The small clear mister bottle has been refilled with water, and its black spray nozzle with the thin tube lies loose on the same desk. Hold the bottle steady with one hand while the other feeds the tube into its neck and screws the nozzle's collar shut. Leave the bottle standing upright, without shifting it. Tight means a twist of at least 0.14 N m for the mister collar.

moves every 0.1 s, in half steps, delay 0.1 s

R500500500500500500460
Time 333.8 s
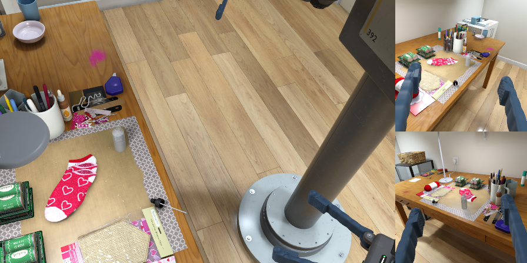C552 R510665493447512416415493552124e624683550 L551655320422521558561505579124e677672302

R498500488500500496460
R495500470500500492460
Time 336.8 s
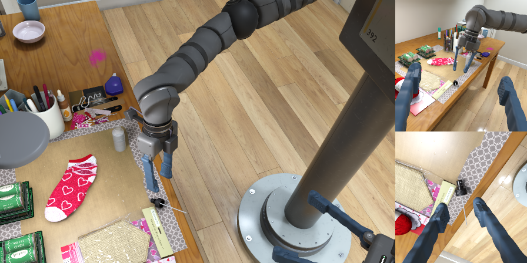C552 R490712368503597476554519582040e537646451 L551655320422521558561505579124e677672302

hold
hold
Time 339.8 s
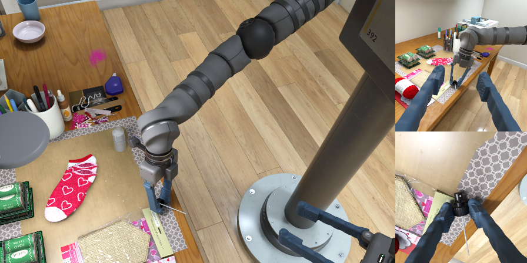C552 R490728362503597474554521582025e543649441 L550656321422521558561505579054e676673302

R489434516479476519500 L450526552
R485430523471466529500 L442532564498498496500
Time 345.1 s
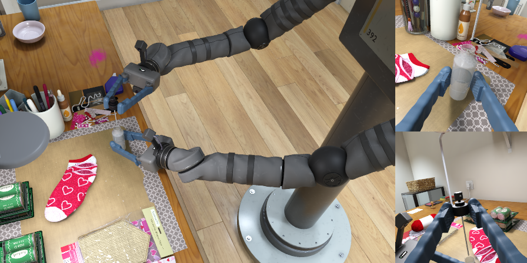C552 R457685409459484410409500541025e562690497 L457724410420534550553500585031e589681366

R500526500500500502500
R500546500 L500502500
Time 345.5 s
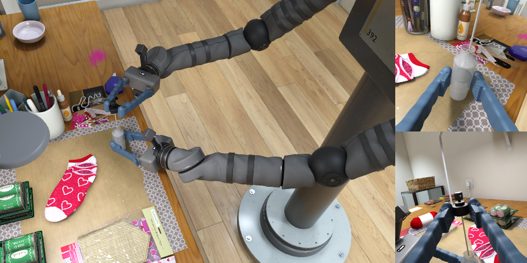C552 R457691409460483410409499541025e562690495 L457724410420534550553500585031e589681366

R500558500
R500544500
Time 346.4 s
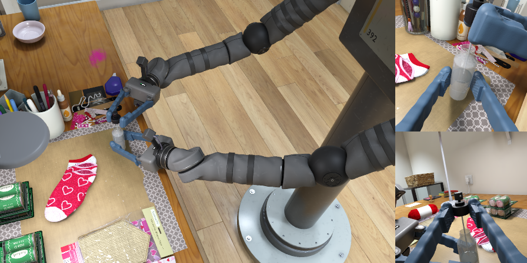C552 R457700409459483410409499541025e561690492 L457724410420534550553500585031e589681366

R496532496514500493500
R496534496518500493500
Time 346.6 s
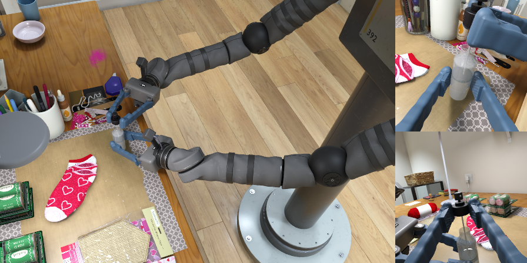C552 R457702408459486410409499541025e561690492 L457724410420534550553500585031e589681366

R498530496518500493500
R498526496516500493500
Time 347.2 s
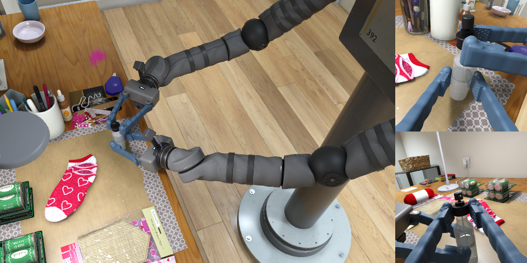C552 R457708408459499409409499541025e560689495 L457724410420534550553500585031e589681366

R502504504
R502502506
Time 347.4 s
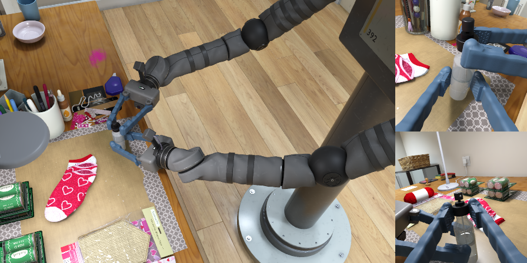C552 R457708408459499409409499541025e560689495 L457724410420534550553500585031e589681366

R504502508498500500500
R504502508496500502500
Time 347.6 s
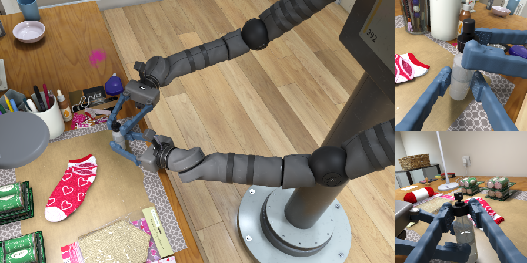C552 R457708408459499409409499541025e560689495 L457724410420534550553500585031e589681366

R502502506494500504500
R502504504490500506500
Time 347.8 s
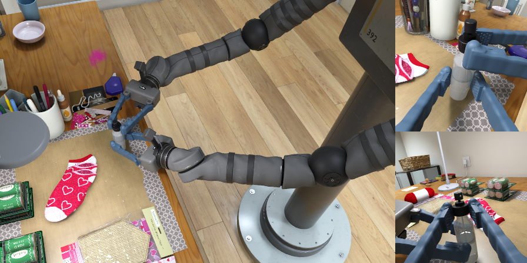C552 R457708409459497409409499541025e560690494 L457724410420534550553500585031e589681366

R500504502486500505500
R500504500484500505500 L498502496
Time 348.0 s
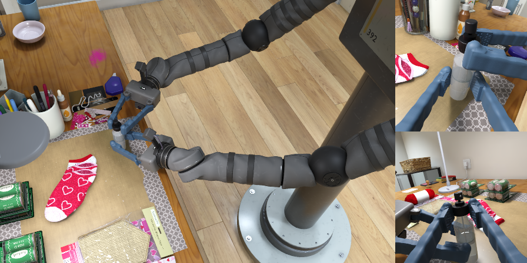C552 R457708409459494409409499541025e560690493 L457724410420534550553500585031e589681367

R498506498484502505500
R498506498488502506500
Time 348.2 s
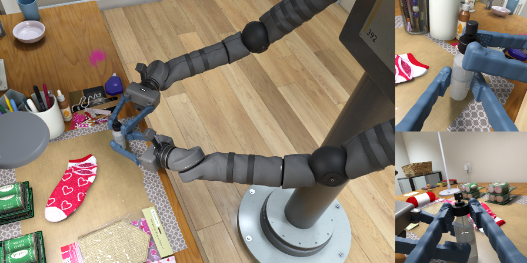C552 R457709409459489409409499541025e559689490 L457724410420534550553500585031e589681367

R498506498492500504500
hold
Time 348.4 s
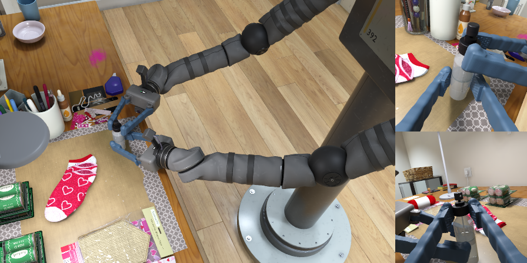C552 R457709409459485410409499542025e559689488 L457724410420534550553500585031e589681366

R500502500498500502500
hold
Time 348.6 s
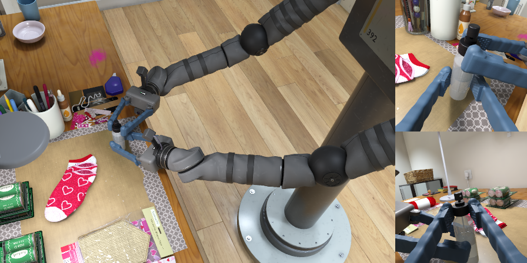C552 R457709408459484410409499541025e558688487 L457724410420534550553500585031e589681367

hold
hold
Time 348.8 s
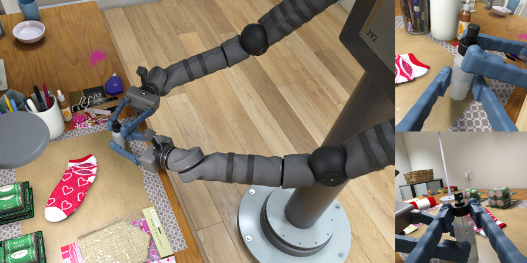C552 R457709408459484410409499541025e558688487 L457724410420534550553500585031e589681367

R500502500500500500513
hold
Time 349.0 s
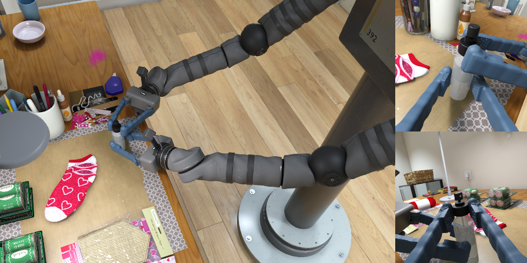C552 R457709408459483410409499541025e558688487 L457724410420534550553500585031e589681367

hold
hold
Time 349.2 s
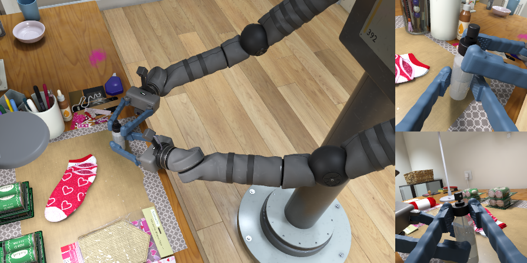C552 R457709408459484410409499541025e558688487 L457724410420534550553500585031e589681367

hold
hold
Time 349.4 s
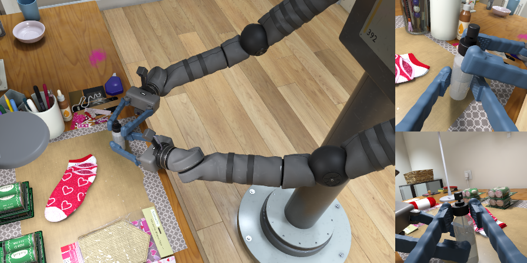C552 R457710408459484410409499541038e558688487 L457724410420534550553500585031e589681366

R500500500502500500500
R500502498514500495500
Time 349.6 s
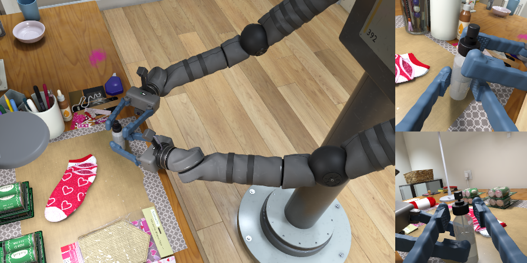C552 R457709408459484410409499541038e558688487 L457724410420534550553500585031e589681366

R498504498528500487500
R498504498545500480500
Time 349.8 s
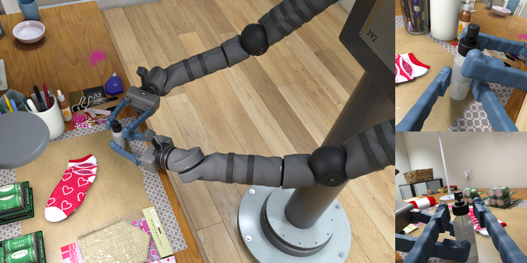C552 R457710408459488410409499541038e559689490 L457724410420534550553500585031e589681366

R498502496555502476500
R500502496563502474500
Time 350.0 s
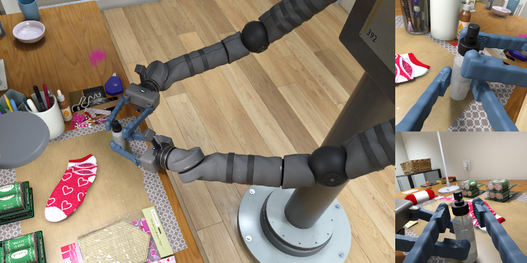C552 R457710408459502409409499541038e559688498 L457724410420534550553500585031e589681366

R500502498567502472500e432412596
R502502500573502469500e411384571
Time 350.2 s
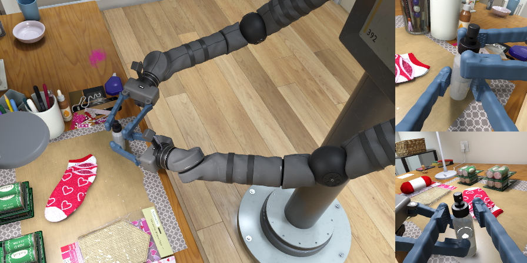C552 R457710407460521411409498541038e554682506 L457724410420534550553500585031e589681366

R500506504577504467500
R498506510583506465500
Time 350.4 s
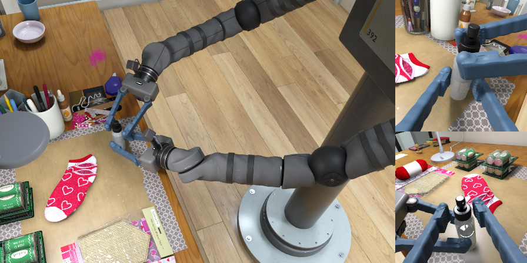C552 R458710406463542417408498540038e547672510 L457724410420534550553500585031e589681366

R493508514585506465500
R493504516585506465500
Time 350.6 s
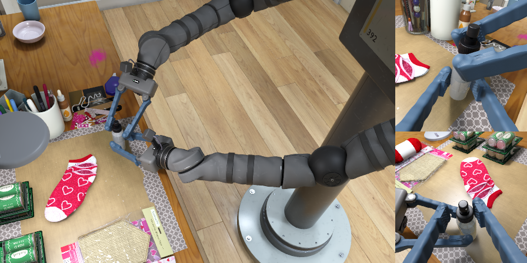C552 R458711406466557425408497540038e543667509 L457724410420534550553500585031e589681366

R493500514583506467500
R498496512579504469500
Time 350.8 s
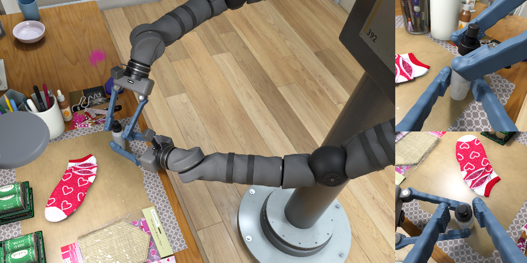C552 R457712407473580446409497540038e532652499 L457724410420534550553500585031e589681366

R500494510575504471500
R502492508565504474500
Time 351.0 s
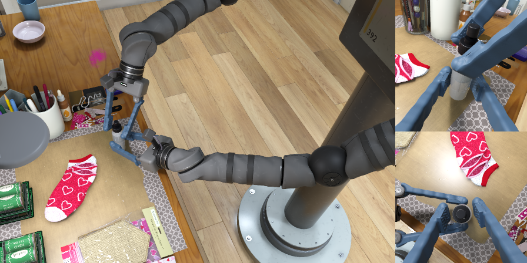C552 R457712408480591465409496541038e528643487 L457724410420534550553500585031e589681367

R502490504557502478500
R504490500541502483500
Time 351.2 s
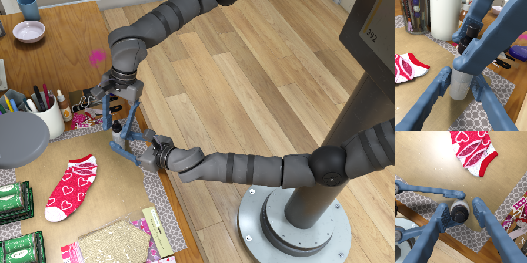C552 R457712409486597482409495541038e528637473 L457724410420534550553500585031e589681367

R504492498
hold
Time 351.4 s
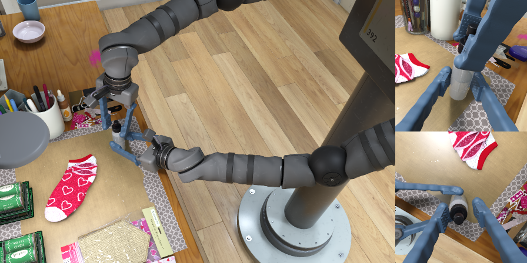C552 R457711409491599493409495541038e529634462 L457724410420534550553500585031e589681367

R502500500504500498500
R502502496
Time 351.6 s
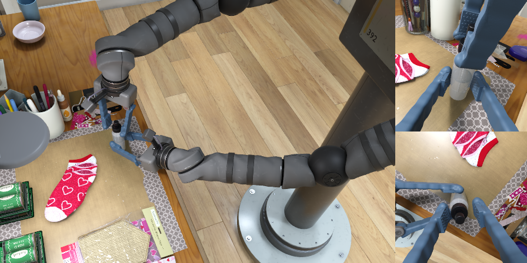C552 R457710410492600496409494541038e530633460 L457724410420534550553500585031e589681366

hold
hold
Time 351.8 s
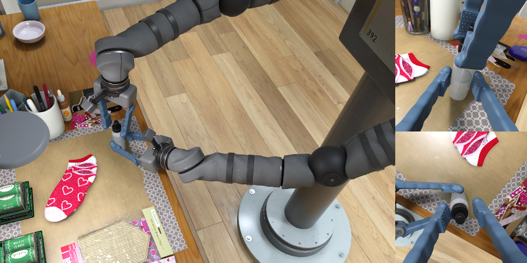C552 R457710409492600496409494541038e530633459 L457724410420534550553500585031e589681366

hold
hold
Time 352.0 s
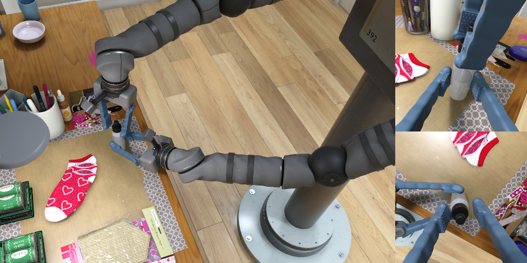C552 R457710409492600496409494541038e530633459 L457724410420534550553500585031e589681366

R500502500500500500483
hold
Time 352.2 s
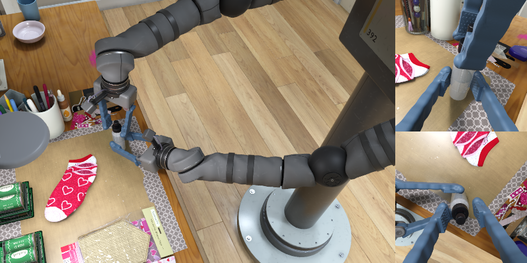C552 R457710409492600496409494541038e530633459 L457724410420534550553500585031e589681366

R500500500
hold
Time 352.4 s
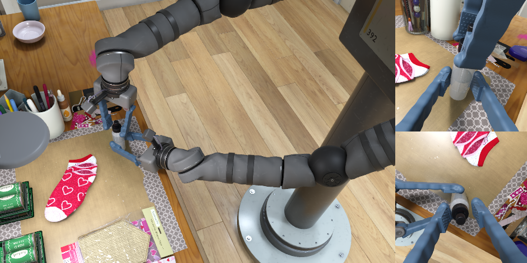C552 R457711409492600496409494541025e530633459 L457724410420534550553500585031e589681366

hold
R500500500498526498500
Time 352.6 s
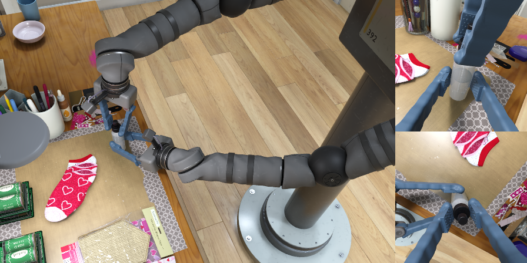C552 R457711409492600496409494541025e530633459 L457724410420534550553500585031e589681366

R500500500494566498495
R500500500492602496500
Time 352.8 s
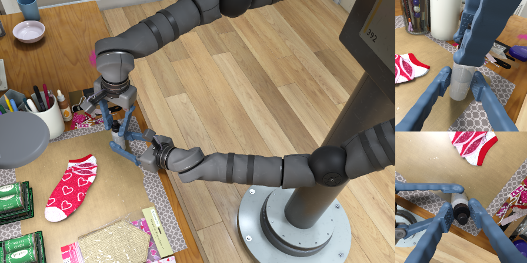C552 R457711409492600496415495552025e530633459 L457724410420534550553500585031e589681366

R500500500490622496500
R500500498488630494500
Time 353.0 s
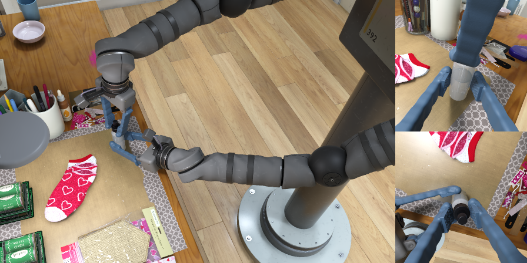C552 R457711409492600497436497577025e530634459 L457724410420534550553500585031e589681366

R502500498488634494500
R502500498488636494500
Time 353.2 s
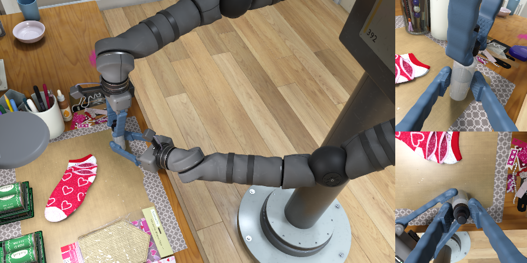C552 R457711409492600497468501595025e530634458 L457724410420534550553500585031e589681366

R502502498488636494500
R502502498488636496500
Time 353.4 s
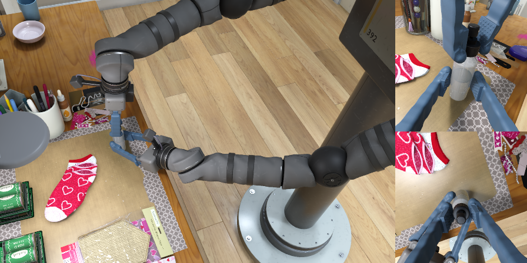C552 R457711409492600497505504600024e530634458 L457724410420534550553500585031e589681366

R500502498488634496500
R500502498488634496500
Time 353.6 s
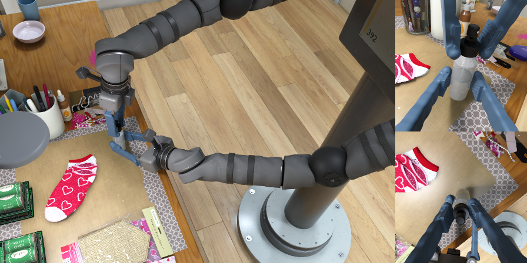C552 R457711409492600497542506591024e531634458 L457724409420534550553500585031e589681366

R498502498486634495500 L500502502500500498500
R498500498488636496500
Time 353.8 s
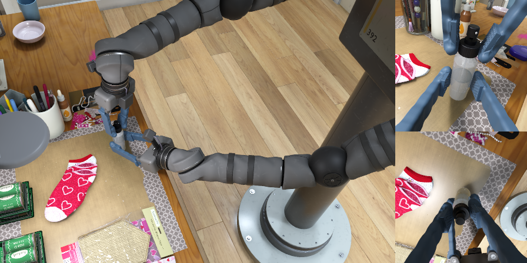C552 R457711409493600497572507569024e531635458 L457724409420534550553500585031e589681366

R498500498488636496500
R498500498488636496500
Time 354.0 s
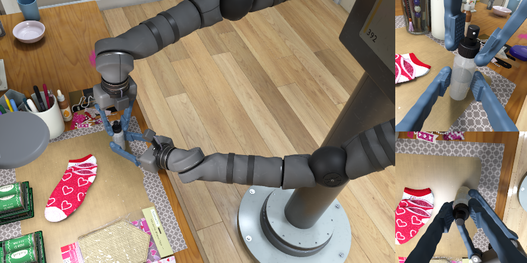C552 R458711409493600497593507537024e531635457 L457724409420534550553500585031e589681366

R498500498488634498500
R496500498488634498500
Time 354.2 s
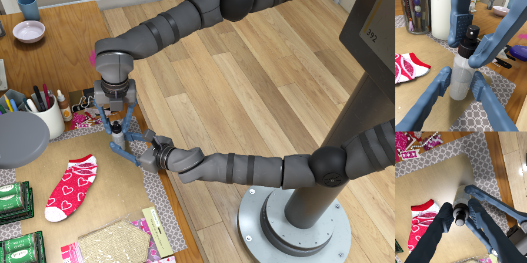C552 R458711409493600497599507510024e531635457 L457724409420534550553500585031e589681366

R496500498490634498500
R496500500490636496500
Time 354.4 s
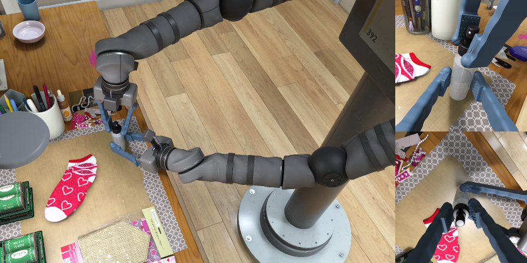C552 R458711409493600496593505464024e531636458 L457724409420534550553499585031e589681366

R496500500490634496500
R498500500490610498500
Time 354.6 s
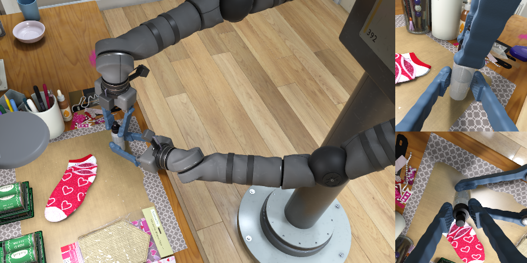C552 R457711409493600497573503432024e531636457 L457724409420534550553499585031e589681366

R498500500494568498500
R498500498496532500500
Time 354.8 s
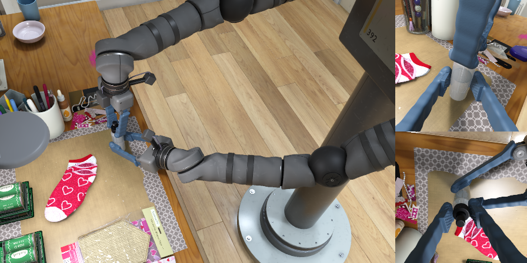C552 R457711409492600497554501416024e531636458 L457724409420534550553500585031e589681366

R498500498 L502502504
hold
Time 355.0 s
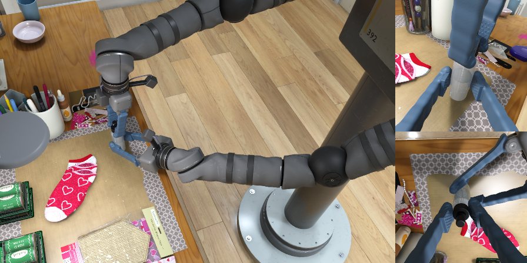C552 R457711409493600497550501413024e531636458 L457724409420534550553500585031e589681366

hold
hold
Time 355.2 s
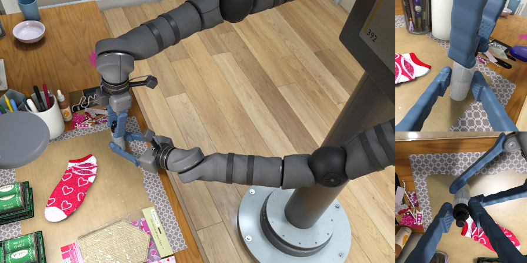C552 R457711409492600497549501413024e531636458 L457724409420534550553500585031e589681366

R498500498498500500513
hold
